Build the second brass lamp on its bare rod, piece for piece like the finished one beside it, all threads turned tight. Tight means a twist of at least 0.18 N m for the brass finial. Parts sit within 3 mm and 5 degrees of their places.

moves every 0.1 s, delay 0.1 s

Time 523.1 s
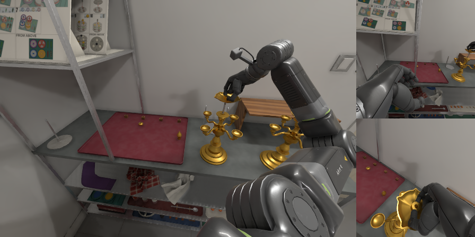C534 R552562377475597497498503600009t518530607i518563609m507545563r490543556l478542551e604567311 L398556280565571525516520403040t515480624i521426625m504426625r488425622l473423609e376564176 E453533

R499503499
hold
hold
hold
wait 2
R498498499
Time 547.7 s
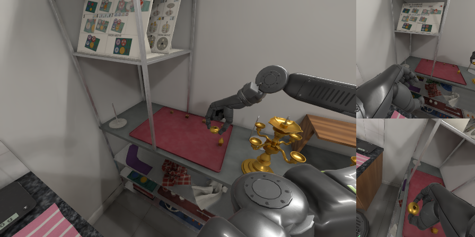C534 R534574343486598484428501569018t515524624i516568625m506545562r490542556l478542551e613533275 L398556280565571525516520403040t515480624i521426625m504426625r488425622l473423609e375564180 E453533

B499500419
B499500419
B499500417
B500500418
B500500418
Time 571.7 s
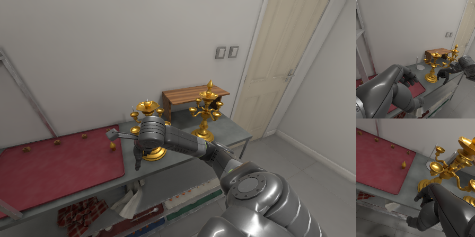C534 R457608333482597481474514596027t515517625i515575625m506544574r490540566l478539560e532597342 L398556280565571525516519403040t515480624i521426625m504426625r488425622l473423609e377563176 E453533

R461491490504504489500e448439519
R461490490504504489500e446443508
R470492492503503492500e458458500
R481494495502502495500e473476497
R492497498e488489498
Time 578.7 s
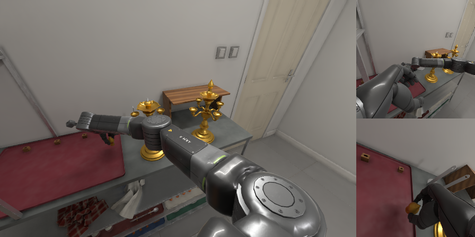C534 R410622383500600500501500600015t516526624i515568625m507544563r490541557l478541551e488568336 L398556280566571525516520403040t515480624i521426625m504426625r488425622l473423609e378563175 E453533

R502467500500489500500
R501473500500491500500
R501474500500491500500
R501465500500489500500
R502455499499485500500
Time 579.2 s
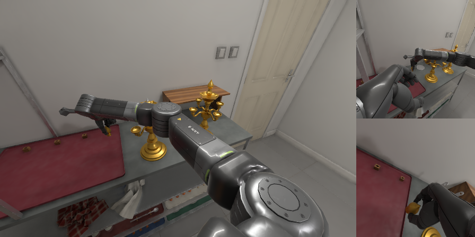C534 R410607383501600500481500598015t516526624i515568625m507545562r490543556l478542551e493560340 L398556280565571525516520403040t515480624i521426625m504426625r488425622l473423609e377563175 E453533

R503447499499483500500
R505447500500482500500
R510448500500482500500e514476506
R514454500500483500500e518478507
R515464500500486500500
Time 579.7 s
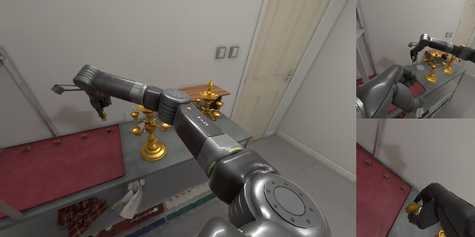C534 R413580383501600500451501587015t516526624i515568625m507545562r490543556l478542551e501548344 L398556280565571525516520403040t515480624i521426625m504426625r488425622l473423609e377563175 E453533

R515473500499490500500
R515479499499492500500
R517479500500491500500
R525475500500488500500
R535470500500485501500
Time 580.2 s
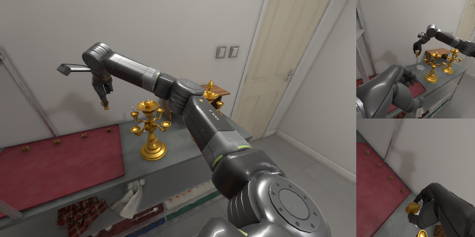C534 R420567383501600500435501576015t516526624i515568625m507545562r490543556l478542551e510544347 L398555280565571525516519403040t515480624i521426625m504426625r488425622l473423609e377563175 E453533

R544470500500482500500
R549473500499481500500
R550477499499481500500
R549479499499482500500t499513497
R544485499499484499500e534500501
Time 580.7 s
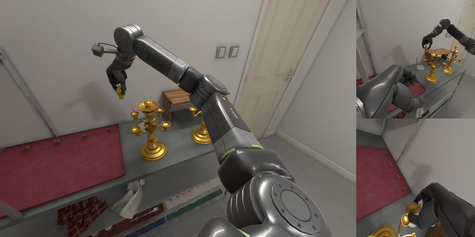C534 R444553383501600500414500551015t516526624i515568625m507545562r490543556l478542551e531544351 L398555280565571525516520403040t515480624i521426625m504426625r488425622l473423609e377563175 E453533

R539492499500486499500
R536499499500487500500
R533503499499488500500
R526503500499491499500
R518502499500494499500
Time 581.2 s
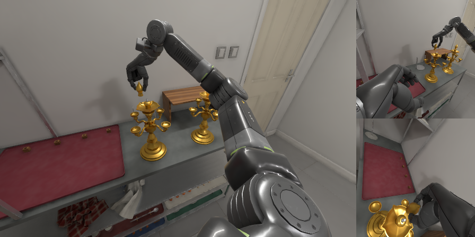C534 R463552383501600500404501529015t514526624i515568625m507545562r490543556l478542551e545547351 L398556280565571525516519403040t515480624i521426625m504426625r488425622l473423609e377563175 E453533

R509500498500497500500
Rt502513497
hold
hold
hold
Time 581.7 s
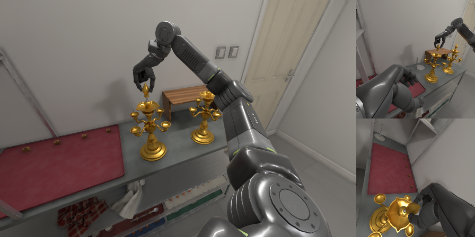C534 R466553383501600500403501525016t515526624i515568625m507545562r490543556l478542551e546548350 L398556280565571525516519403040t515480624i521426625m504426625r488425622l473423609e377563175 E453533

hold
hold
R500498498
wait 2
R500498499
hold
R501500498500500499500
R501501498499500498500
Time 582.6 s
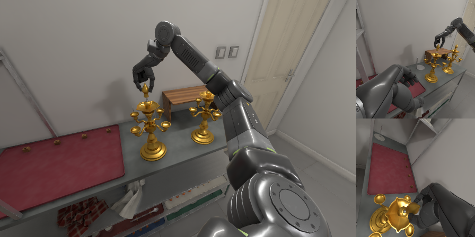C534 R466553383502600500403502525016t515526624i515568625m507545562r490543556l478542551e546548350 L398556280565571525516519403040t515480624i521426625m504426625r488425622l473423609e377563175 E453533

R501503498
R501504498
R501505499
R501504499
hold
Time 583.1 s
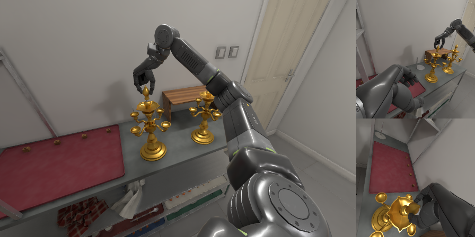C534 R466556383503600499403503525016t515526624i515568625m507545562r490543556l478542551e547549350 L398556280565571525516519403040t515480624i521426625m504426625r488425622l473423609e377563175 E453533

R500499498
hold
hold
R501500499
R501502499500502500500
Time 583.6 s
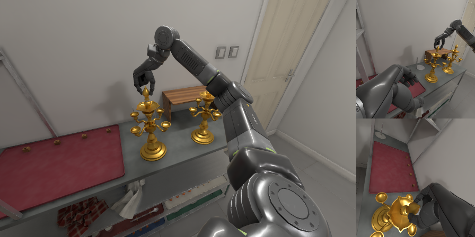C534 R466557383503600499403503525016t515526624i515568625m507545562r490543556l478542551e547549350 L398556280565571525516519403040t515480624i521426625m504426625r488425622l473423609e377563175 E453533

R501501499500512500500
R500500499500523500500
R501499499500528500500
R501498499500529500500
R501499499500530500500e500493499
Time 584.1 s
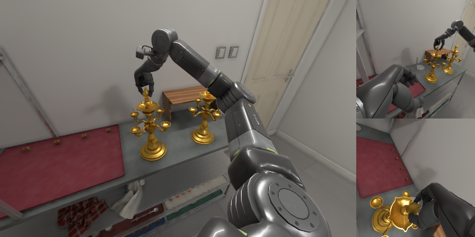C534 R466557383503600498419503559015t515526624i515568625m507545562r490543556l478542551e549549350 L398556280565571525516519403040t515480624i521426625m504426625r488425622l473423609e377563175 E453533

R501499499500530500500
R501498499500530500500
R501499499500530500500
R501499499500530500500
R501498499500529499500
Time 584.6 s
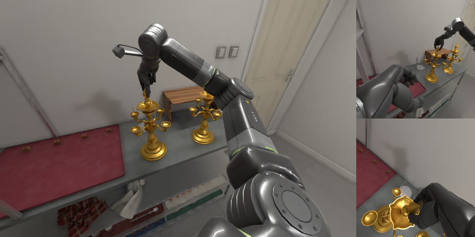C534 R466557383501600496463504593015t515526624i515568625m507545562r490543556l478542551e544545350 L398556280565571525516519403040t515480624i521426625m504426625r488425622l473423609e377563176 E453533

R501498499500529499500
R501499499500527500500e484488499
R501499499501518500500
hold
hold
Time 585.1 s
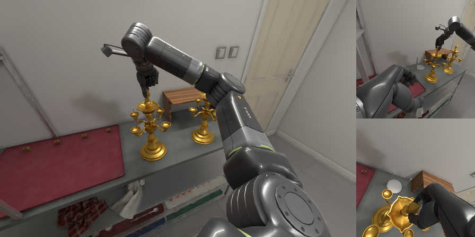C534 R466558383500600497499503600015t515526624i515568625m507545562r490543556l478542551e538542350 L398556280565571525516520403040t515480624i521426625m504426625r488425622l473423609e377563175 E453533

hold
Rt501507499i501493499
Rt500501500i500500501
Rt500499500i500501500
Rt500499500i500501500
Rt500498500i500502499
hold
Rt500498500
Rm500499502r500499501l500499501
R500499499498488500500m500499506r500500503l501497503
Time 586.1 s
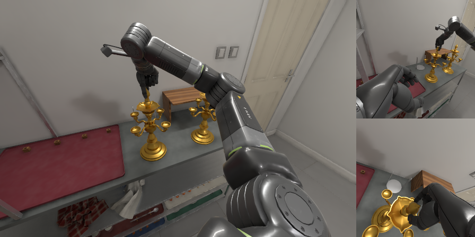C534 R466557383500600497499503600021t515522624i515571625m507545563r490543556l478541551e538542350 L398556280565571525516519403040t515480624i521426625m504426625r488425622l473423609e377563175 E453533

R500499500496467499500r500499504l500499504
R500499501495452498500m500500506r500498507l500499503
R500499500494446498500m500500506l501500505
R500499499495445497500m500500505r500499505l501499504e505502500
R499499499496445496500r500500502l501500504
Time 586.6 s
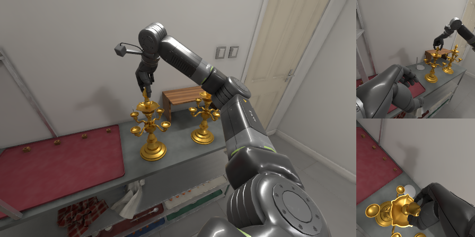C534 R466558383510599491427514567021t514522624i515571625m507544573r490540564l479539557e544545350 L398556280565571525516519403040t515480624i521426625m504426625r488425622l473423609e377563175 E453533

R498498498497446495500r500500502l500500502
R498498497498446495500m500500501
R499499497500445494500t500506500i500496500
R500499497501445494500
R501498496501456496500
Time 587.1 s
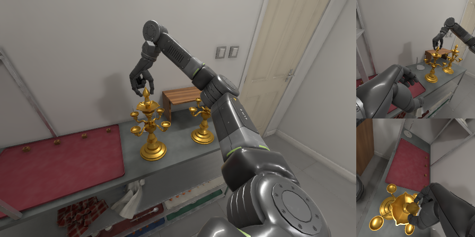C534 R466557383524597506406524476016t515525625i515569625m507544574r490540566l479539559e530543350 L398556280565571525516519403040t515480624i521426625m504426625r488425622l473423609e377563175 E453533

R501498497501478498500t500501500i500499500
R501499500501507499500t501506498i501495499m500500499r500500499
R501499501500534500500t501511497i502491498m500500497r500500497l500500497e516501502
R501499502500550500500t501513496i502488497l501500497
R501499502500555500500m500500497r500500497
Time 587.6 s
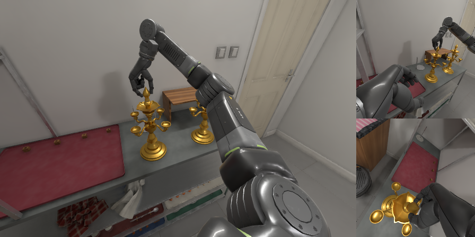C534 R466557383526596501404526497014t514527624i516568625m507544572r490540564l479539557e533542350 L398556280565571525516520403040t515480624i521426625m504426625r488425622l473423609e377563175 E453533

R501499501500555500500t502512497m500500497r500500497l501501498e516498500
R501499501500555500500m500500497l501501498
R502499501501555500500m500500497r500500497l500500498
R502499501501555500500m500500497r500500497l500500498
R503499501500556500500e496492498
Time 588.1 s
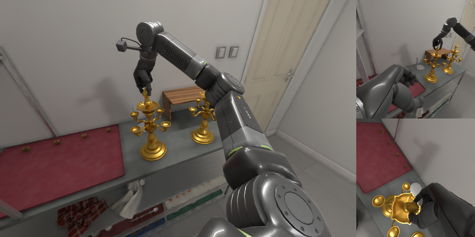C534 R466557383515597478447526580014t515527624i516568625m507544567r490540560l479540554e537541350 L398556280565571525516519403040t515480624i521426625m504426625r488425622l473423609e377563176 E453533

R503499500500556500500m500500497r500501497l500501498
R503499499500555500500e490479495
R503499499500555500500e490468491
R503498499500544500500t501506499i500494499e490472491
R502498499500523500500t501500500i501500500m500500501r500499501l500500501
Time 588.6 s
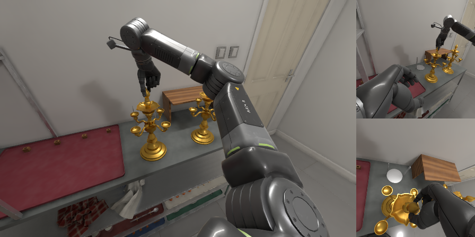C534 R467558383491597476535526590014t514527624i516568625m507544564r490541557l479541552e533531347 L398556280565571525516520403040t515480624i521426625m504426625r488425622l473423609e377563176 E453533

Rt500499500i500501500
R501499500500500500500t500499500i500502500
Rt501499500
R501499499
R500499499500488500500i500499500e506494498
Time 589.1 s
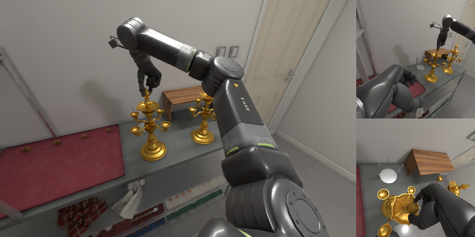C534 R467557383489597476540526588018t515524624i516570625m507544565r491540558l478541553e532530347 L398556280565571525516519403040t515480624i521426625m504426625r488425622l473423609e377563175 E453533

R499499499500466500500
R499498499500450500500e519502501
R499499499500445500500
R499499499500445501500
R498500498500444501500e509510503
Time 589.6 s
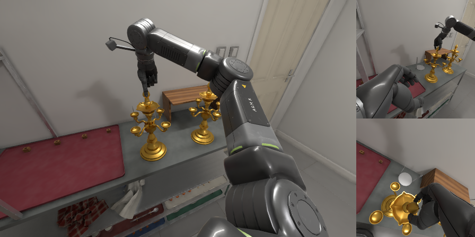C534 R466558383511596476463527589017t515524624i516570625m507544565r491540558l478541553e540532348 L398556280565571525516520403040t515480624i521426625m504426625r488425622l473423609e377563175 E453533

R498499497500444501500
R499498497500445500500
R500498497500445500500
R500499496500444501500e487503502
R501499496500443501500t500504500i499496500m499500509r500500508l501498507e482501501
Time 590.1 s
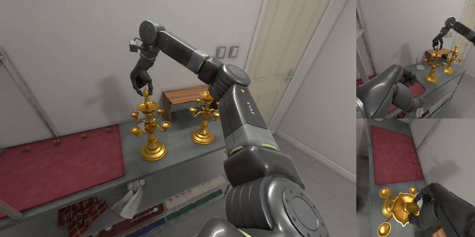C534 R466558383526596495405526514017t515524624i516570625m507544565r491540558l478541553e538535349 L398556280565571525516519403040t515480624i521426625m504426625r488425622l473423609e377563175 E453533

R501499497501445500500i499501500e475499500
R501499497501456500500t500504500l500499505
R501499498500478500500t500502499i501496499
R501499499500506500500t500508498i501490498m500500499r499501498l500501498
R500499501500534500500t500512497i501486497m501500497r500500497
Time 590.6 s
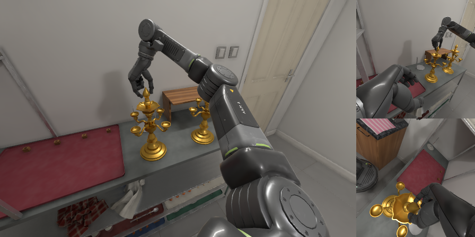C534 R466558383524597510411526463015t516526624i516568625m506543573r490540566l479539559e531536349 L398556280565571525516519403040t515480624i521426625m504426625r488425622l473423609e377563175 E453533

R501498502500550500500t501513497r500500497l501500497
R501498502500555500500m500500497r500500497l501500498e523496498
R502499502501556500500m500500497r500500497l501500498
R502499502501556500500m500500497r500500497l500500498
R502499502500556500500m500500497r500500497l500500498
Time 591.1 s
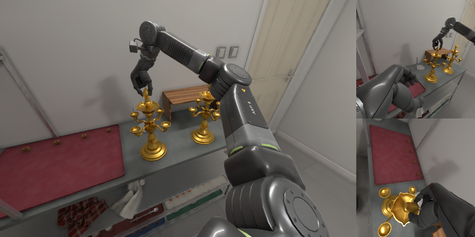C534 R466558383522596486420526553013t515527624i515568625m507543568r490540561l479540555e541534348 L398556280565571525516520403040t515480624i521426625m504426625r488425622l473423609e377563175 E453533

R503499501500555500500e500491497
R503499501500555500500m500500497r500501497l500501498
R503499500500556500500e490488496
R504499500500556500500
R504499499501556500500m500501498r499501499l500501499
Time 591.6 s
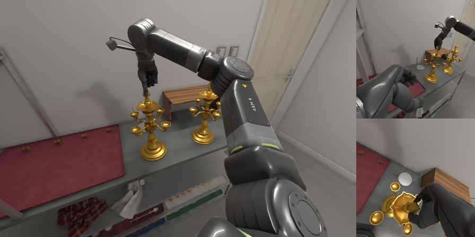C534 R467558383499596473503527596014t516527624i515568625m507544565r490541557l479540552e538529347 L398556280565571525516519403040t515480624i521426625m504426625r488425622l473423609e377563176 E453533

R503499499501543499500e483490496
R502499499500521499500
R502499499500506500500m500501499r500501499l500501499
hold
hold
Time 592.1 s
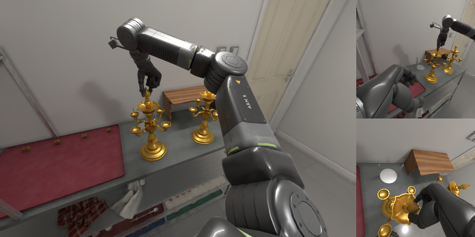C534 R467558383489597477540526588014t516527624i515567625m507545563r490542556l478542551e534527346 L398556280565571525516520403040t515480624i521426625m504426625r488425622l473423609e377563175 E453533

Rt501506499i501494499
Rt499500500i500501500l500499501
Rt500499500
Rt500499500i500502500
Rt500498500i500502500
Ri500502500
Ri500501500r500499500
hold
R500498499500488500500t500498500m500499505r500499504l501499502
R499498499500466500500m500498507r500499504l501498503
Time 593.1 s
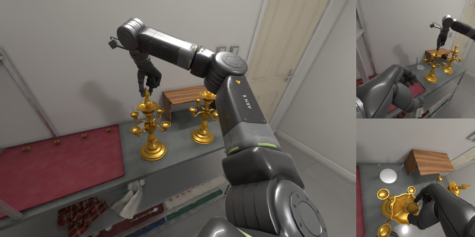C534 R467558383490597476538526589020t516523625i515571625m507545563r490541556l478541552e534527346 L398556280565571525516519403040t515480624i521426625m504426625r488425622l473423609e377563175 E453533

R498499500499451500500i500501500m500499508r500501505l501498504e517506502
R499500500500446500500m500500506r500499505l501499505
R499499499500445501500m500500505r500499504
R499499497500445501500m500500502r500499503
R498498497500445501500m500500502r500500502l500500502e504507502
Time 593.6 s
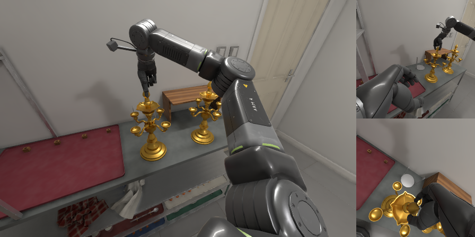C534 R466558383513596477453527584021t516522624i515572625m507544573r490540564l479539558e541532347 L398556280565571525516520403040t515480624i521426625m504426625r488425622l473423609e377563175 E453533

R499498497500445500500l500500501
R499498497500444500500r500500501
R500499497500444500500
R501499497500445501500t500505500i500496500e481503502
R501499496500444501500
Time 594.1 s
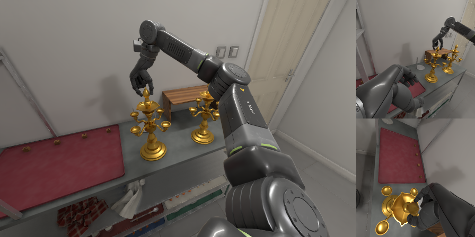C534 R466557383527596498404527505021t516522624i515572625m507544574r490540566l479539560e536535349 L398556280565571525516519403040t515480624i521426625m504426625r488425622l473423609e377563175 E453533

R501499496501456501500t500505500i500496500
R501499498500479500500t499505500i500501500
R501499500500506500500t499504499i500496499m500500499
R500499501500533499500t500508498i501491498m500500497r500501498l500501498e516498499
R501499501500550500500t501513496i502487497r500500497l501500497
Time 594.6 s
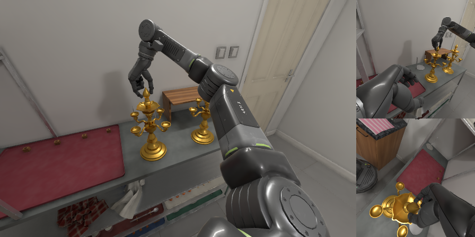C534 R466558383525597508409526469015t515526625i515569625m507544574r490540566l479539559e533535349 L398556280565571525516519403040t515480624i521426625m504426625r488425622l473423609e377563175 E453533

R501499501500556500500m500500497r500500497l501500497
R501499501501556500500i501488497m500500497r500500497l501501497e517494498
R502499501501556500500m500500497r500500497l501500498
R502499501500555500500t503513497m500500497r500500497l500500498
R502499501500556500500m500500497r500500497l500500498e501490496
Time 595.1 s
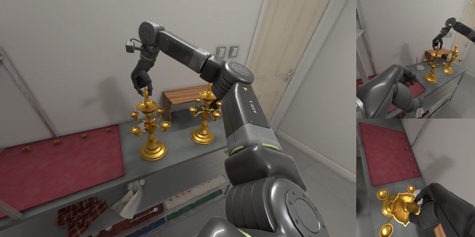C534 R466558383521597484425526560014t514527624i515568625m507544569r490540561l479540555e542533348 L398556280565571525516520403040t515480624i521426625m504426625r488425622l473423609e377563175 E453533

R502499500500556500500
R503499500500556500500m500500497r500501497l500501498
R503499500500556500500
R503499499500556500500e480489496
R503499499501543500500t502507499i501494499
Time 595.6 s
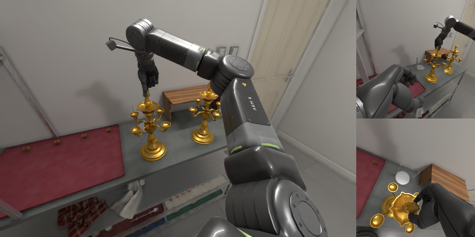C534 R466558383496596474513526596014t515527624i515568625m507544565r490541557l479541552e536527346 L398556280565571525516519403040t515480624i521426625m504426625r488425622l473423609e377563176 E453533

R502498499501521499500t500501500i500501500m500500501r500499501l500500501
Rt500499500
R501499499499501500500t500499500i500502500r500500501
Rt501498500i500502500
hold
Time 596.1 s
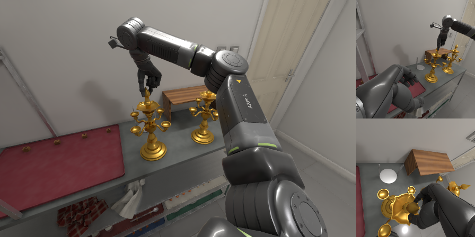C534 R467558383489597476540526588017t514525625i515570625m507544565r491540558l478541553e533526345 L398556280565571525516519403040t515480624i521426625m504426625r488425622l473423609e377563175 E453533

Ri500501500
Rt500498500m500500502r500500502l500499501
R500499500500488500500m500500505r500499504l500500503
R499499500500466500500m500500506l500500503
R499499499500450500500m499500506r500499503l500500503e519507503
R499499499500445501500
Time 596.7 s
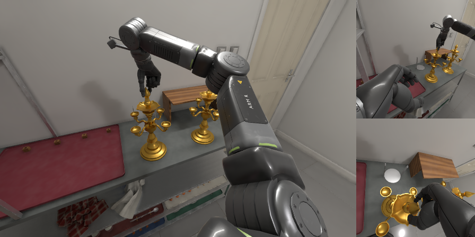C534 R466558383498596474510526596020t515522625i515571625m507544571r491540562l478540556e538528346 L398556280565571525516519403040t515480624i521426625m504426625r488425622l473423609e377563175 E453533

R499499499500445501500r500500502l500500502
R499500498500444500500m500500501r499501503l501499503
R498499497500444500500e504508502
R499499497500444501500
R500498497500445501500
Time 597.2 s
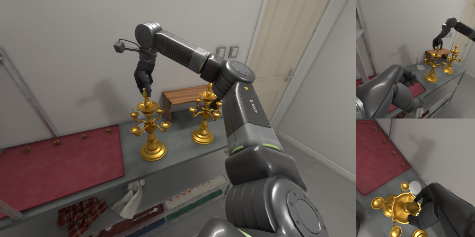C534 R466558383521596484424527559020t515522625i515572625m506543574r490540566l479539560e541533348 L398556280565571525516519403040t515480624i521426625m504426625r488425622l473423609e377563175 E453533

R500498497500444501500
R500499496501444500500t500506500i500496500e481502501
R501499496501444500500e476499500
R501499497500457500500i500496500e478499499
R501499498500478500500i500498500
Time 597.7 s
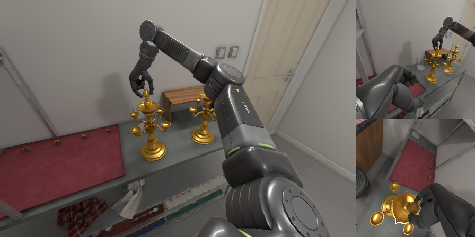C534 R466558383525597509409526468016t515526625i515570625m506543574r490540566l479539560e531535348 L398556280565571525516519403040t515480624i521426625m504426625r488425622l473423609e377563175 E453533

R501499499500506500500t500507498i500494499m500500499r500500499l500500499
R501499500500533500500t500512497i501490498m500500497r500500497l500500497
R501499502500550500500t501514496i501488497l501500497
R501499502500555500500t502514497i501487497m500500497r500500497e523497498
R501499502501556500500i502487497m500500497r500500497l501501497
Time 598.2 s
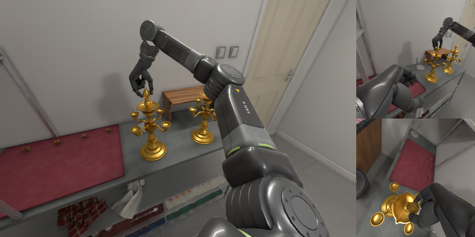C534 R466558383526596498404526507013t514527624i515568625m506543571r490540563l479539557e538534348 L398556280565571525516520403040t515480624i521426625m504426625r488425622l473423609e377563175 E453533

R501499502501556500500m500500497
R502499501500556500500m500500497r500500497l500500498e507491496
R503499501500556501500m500500497r500501497l500500498
R503499500500555500500
R503499500500555500500t503514496m500500497r500501498l500501498e488489497
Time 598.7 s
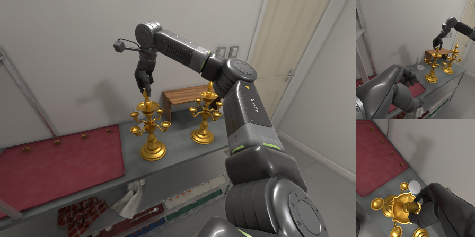C534 R466558383512597477455526586013t514527625i516568625m506543566r490540559l479540554e541530347 L398556280565571525516519403040t515480624i521426625m504426625r488425622l473423609e377563176 E453533

R503499500500556500500
R503499499500555500500
R503499499500543500500m500501499r500501499l500501499e482492497
R502499499500522499500
hold
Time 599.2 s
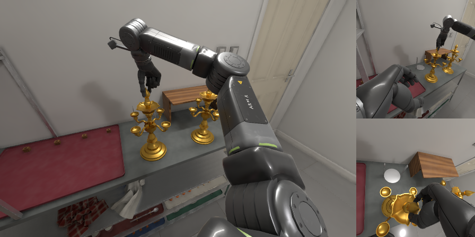C534 R467558383489597476538526589014t515527624i516567625m506544563r490541557l478541552e534526345 L398556280565571525516519403040t515480624i521426625m504426625r488425622l473423609e377563176 E453533

R501499499500500500500i501488497m500501499r499501499
hold
hold
Rt501507499i500494499
Rt499500500i501500500m500499501r501500500
